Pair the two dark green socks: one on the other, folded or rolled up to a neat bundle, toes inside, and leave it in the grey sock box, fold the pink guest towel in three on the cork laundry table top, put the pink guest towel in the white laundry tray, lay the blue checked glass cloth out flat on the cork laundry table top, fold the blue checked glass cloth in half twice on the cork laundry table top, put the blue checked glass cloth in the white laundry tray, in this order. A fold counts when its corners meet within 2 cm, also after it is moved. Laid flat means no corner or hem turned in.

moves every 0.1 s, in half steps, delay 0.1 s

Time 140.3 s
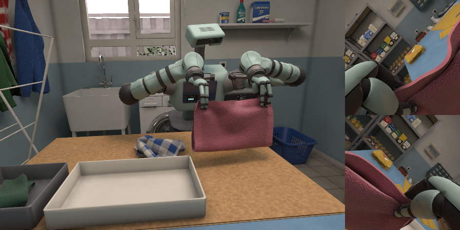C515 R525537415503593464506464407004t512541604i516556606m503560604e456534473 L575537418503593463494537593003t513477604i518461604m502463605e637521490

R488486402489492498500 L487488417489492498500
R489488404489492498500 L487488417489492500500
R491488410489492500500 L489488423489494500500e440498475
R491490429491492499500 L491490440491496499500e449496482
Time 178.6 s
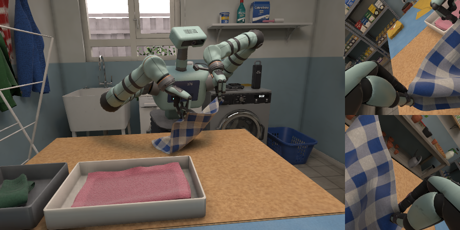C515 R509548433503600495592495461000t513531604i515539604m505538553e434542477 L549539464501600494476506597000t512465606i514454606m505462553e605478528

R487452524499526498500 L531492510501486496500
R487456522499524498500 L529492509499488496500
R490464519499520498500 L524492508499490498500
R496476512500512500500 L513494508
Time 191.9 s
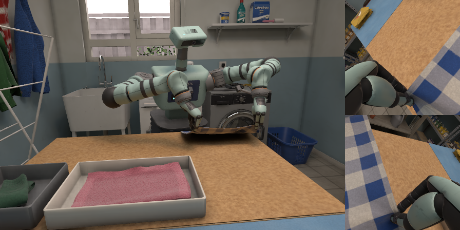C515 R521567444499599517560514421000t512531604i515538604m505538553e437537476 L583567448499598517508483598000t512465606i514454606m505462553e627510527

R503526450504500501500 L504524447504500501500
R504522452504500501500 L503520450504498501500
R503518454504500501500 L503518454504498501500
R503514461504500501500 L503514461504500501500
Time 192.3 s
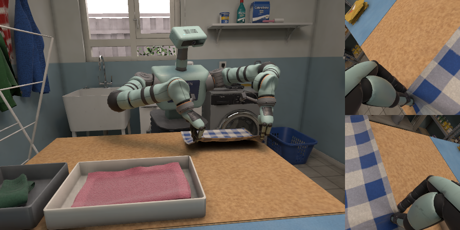C515 R522573432499598522560518422000t512531604i515538604m505538553e443541475 L584573436498598522507478597000t512465606i514454606m505462553e620516518

R504510469 L501510468
R500504483500502500500 L500504483500500500500
hold
hold
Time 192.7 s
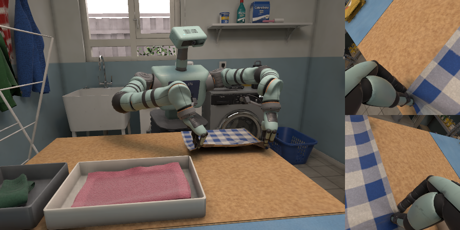C515 R522576426499597524560520423000t512531604i515538604m505538553e448542474 L584576430498597524508476597000t512465606i514454606m505462553e613521512

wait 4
L499496503
hold
hold
hold
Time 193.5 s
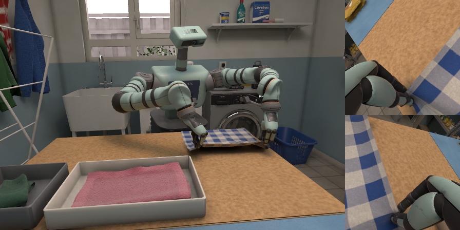C515 R522576426499597524560520422000t512531604i515538604m505538553e447542474 L584576430498597524507476597000t512465606i514454606m505462553e613521512

R501498496502500499500 L499498498502500495500
R500500489 L499500492503500490500
R502502487502500499500 L498502488502500489500
R502502487 L500500489502500489500
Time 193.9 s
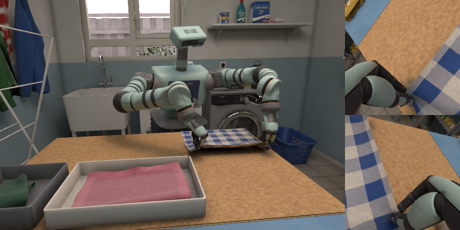C515 R522576424499597525560521423000t512531604i515538604m505538553e449542474 L584576429502597525506474596000t512465606i514454606m505462553e610521511

R500500487503500501500 L500500489502500489500
R500500489 L498500490502500489500
R502502489 L498500490504500488500
R500502487502500499500 L498500490504500488500
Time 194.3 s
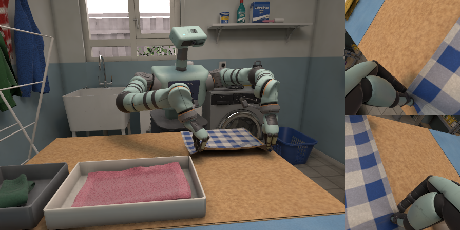C515 R523577421498596527560522423000t512531604i515538604m505538553e452542473 L585577426510595528504472596000t512465606i514454606m505462553e604521507

R500502487 L499502492502500489500
R500502489 L501502491502500487500
R500500489501500502500 L501500491502500489500
R500500489503500501500 L500500494501500491500
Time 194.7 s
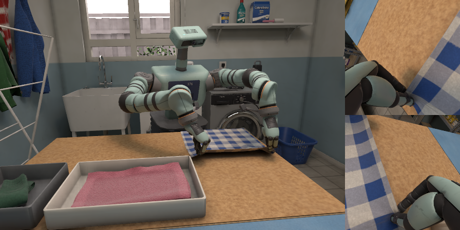C515 R523579418499596528560523423000t512531604i515538604m505538553e455542473 L585578422519593530501469595000t512465606i514454606m505462553e595523504

L499498498500500494500
hold
hold
hold
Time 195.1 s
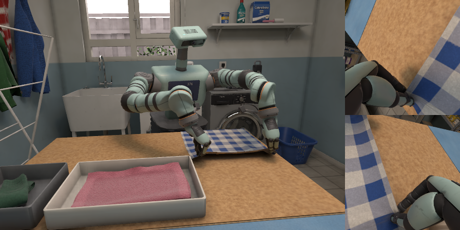C515 R523579416498596529560524424000t512531604i515538604m505538553e457542473 L585578421522592531500468595000t512465606i514454606m505462553e590524502

hold
hold
L502496510
hold
L501496508500500500500
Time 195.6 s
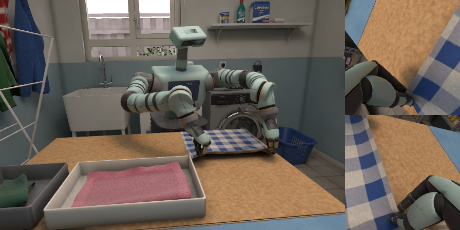C515 R523579416498596529560524424000t512531604i515538604m505538553e457542473 L585578422523592531500468595000t512465606i514454606m505462553e591524503

hold
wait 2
R501498497 L499498504
R502498493 L501500504
R501498496
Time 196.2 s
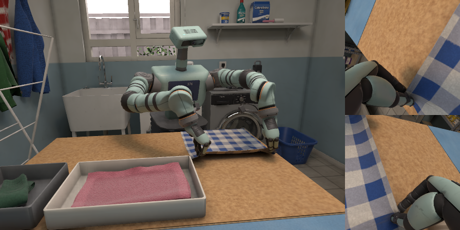C515 R523579416498596529560524424000t512531604i515538604m505538553e458542473 L585578422522592531500468595000t512465606i514454606m505462553e591524503

hold
hold
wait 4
R501496504
hold
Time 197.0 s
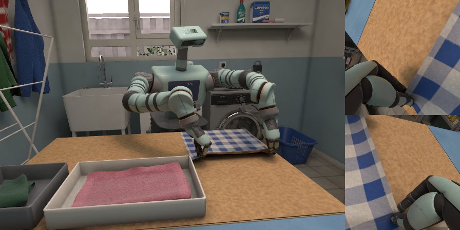C515 R523579415498596529560524424000t512531604i515538604m505538553e459542473 L585579421522592531500468595000t512465606i514454606m505462553e591524503

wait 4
Ri504478487 Li506529485
Rt502514494i502487493m500500502 Lt502481492i503520491m500501502
Rt501500499i499506500m500500505 Lt501500498i501501498m500500505
Rt501489501i498520502m500499509 Lt500514499i499488499m500502507
Rt501487501i497522501 Lt500516499i498485499m500501507
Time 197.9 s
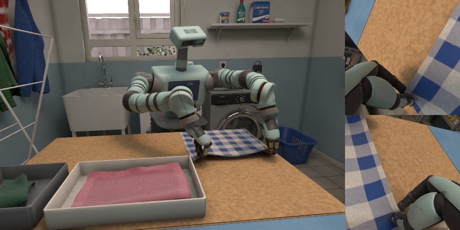C515 R523579415498596529560524424000t512530603i515542604m505537556e459542473 L585579421522592531500468595000t513466605i515454606m505463556e591524503

Rt501488501i498518500m500500502 Lt500516499i498485499m500500502
Rt500495501i499507500m500500502 Lt500508500i499494500m500500502
Rt500499500i500501500 Lt500502500m500500502
Lm500500502
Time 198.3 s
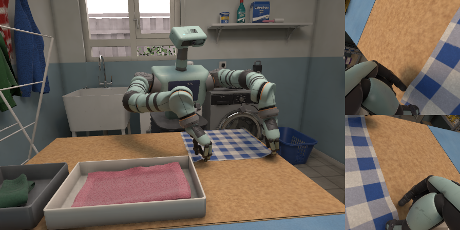C515 R523579415498596529560524424018t513519605i513561605m505537561e459542473 L585579421522592531500468595018t513482604i513439605m505464561e591524503

hold
R499496503 L499496503
R500494494 L499492492
R499490485 L500492487
R498480484496500499500 L500486494496504501500e452512492
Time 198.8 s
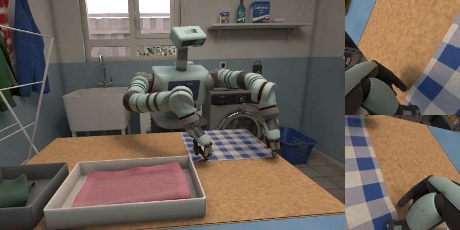C515 R523579414498596529560524424016t513519604i513560605m505536562e460541473 L585578420522592531500468595017t513481605i513440605m505464562e586526502

R499472485494500500500 L499486504e500498500
R502476495496500499500 L502490510498502501500
hold
hold
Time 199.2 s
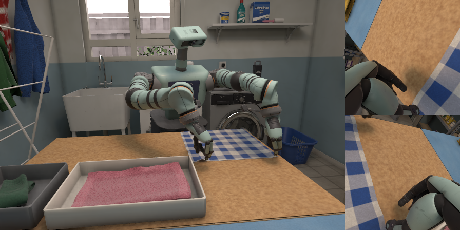C515 R523575410499596526560522423016t513519604i513560605m505536562e462538472 L586576417522593529502470595017t513481605i513440605m505464562e580526501

hold
R499498503
hold
R499488509497500499500t500498500i500501500 L500488513496500501500t500502500i500499500
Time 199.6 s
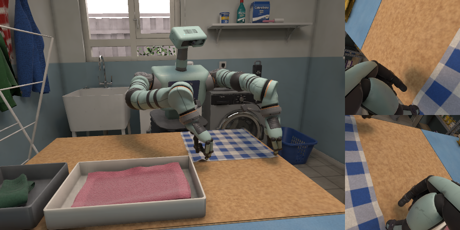C515 R523575410499596526560522423016t513519604i513560605m505536562e462539472 L585576417522593529502470595017t513481605i513440605m505464562e580526501

R499474515493500498500 L499472522489500504500
R497462527486500497500t500498500 L502458533484500508500
R496450542481498494500 L501446549477498513500i500499500
R490452555478498491500 L498446565471500515500
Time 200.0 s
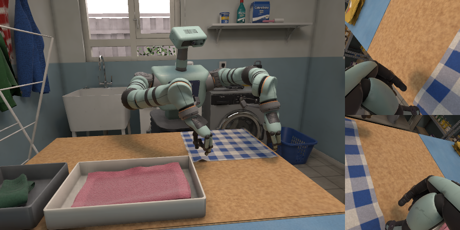C515 R523571412500598520560516422018t513518604i513561605m505537562e456539472 L585572420520595522503477597019t513483605i513439605m505464562e597518505

R482466568475500490500 L495462585467504514500
R477484578474500488500 L493482598467508514500e598468583
R476496585474500486500 L492496607469510513500e586486586
R475504588475498484500 L493504611471510513500
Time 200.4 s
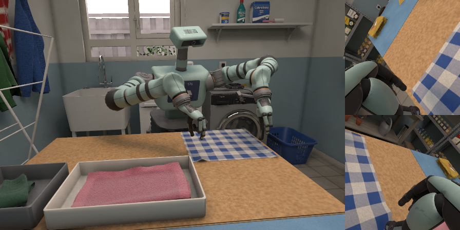C515 R520564426507600501561496421019t513517604i513561605m505537562e438541476 L584564437510599498507502600019t513483605i513438605m505464562e622507522

R473504589475498484500 L492504612471512513500
R473508589476500485500 L491506610471512513500
R475506584476500485500 L492506607472510512500
R477506577478500487500 L492506596474510510500
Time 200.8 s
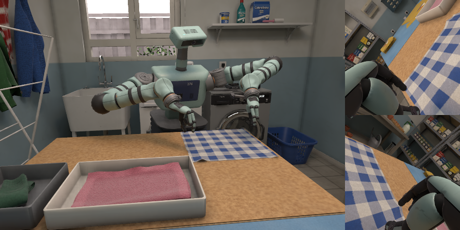C515 R515566445519596480560473424019t513517604i513561605m505537562e421546485 L582566460500596474514526596019t513483605i513438605m505464562e639510543

R482504562483500489500 L493504575479508508500
R489502540489498493500 L496502548488506507500
R493500517495498498500 L497500522
L498500507498500501500
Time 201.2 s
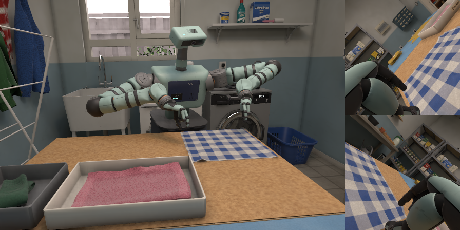C515 R511567458527591468557458430019t513517604i513561605m505537562e413551492 L581567476492591459517542589019t513483605i513438605m505464562e645515558

hold
hold
hold
L501496502
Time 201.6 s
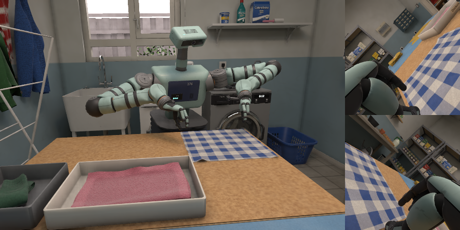C515 R511567458527591467558458430019t513517604i513561605m505537562e412551492 L581567477492591458517542589019t513483605i513438605m505464562e646515559

L499496498
hold
hold
hold
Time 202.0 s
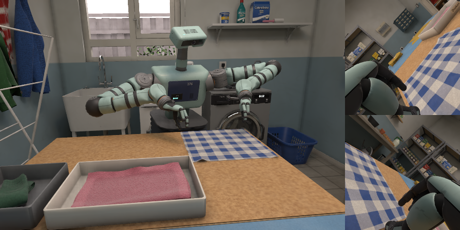C515 R511567458527591467558458430019t513517604i513561605m505537562e412551492 L581567476492591458517542589019t513483605i513438605m505464562e646515558

hold
B496505496
B487514488
B477525478
L506492511 B469535471
